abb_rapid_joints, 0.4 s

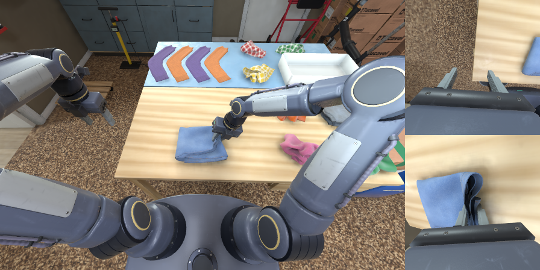R joints -3 34 15 113 -15 35 27, 410 -51 833, 0 34 -94, 0 -94 -34, 20. L joints 22 5 7 99 -21 72 -11, 380 378 981, 0 -1 -100, -1 -100 1, 72. Torso joints 438. Base. Camera 42 2 1438, 54 2 -84, 3 -100 0
T_ROB_R: MoveAbsJ [-2.8,33.9,14.7,112.6,-14.9,35.3,27.5], vmax, fine, tool0;
T_ROB_R: g_MoveTo 19.6;
T_ROB_L: MoveAbsJ [22.4,4.8,6.6,98.8,-20.6,71.9,-10.6], vmax, fine, tool0;
T_ROB_L: g_MoveTo 71.8;
Set_torso [437.8];
Set_base [0.0,0.0,0.0];

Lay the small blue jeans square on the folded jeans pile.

T_ROB_R: MoveAbsJ [-8.6,29.5,14.9,109.1,-14.4,44.5,32.0], vmax, fine, tool0;
T_ROB_R: g_MoveTo 11.4;
Set_base [0.0,0.2,0.0];
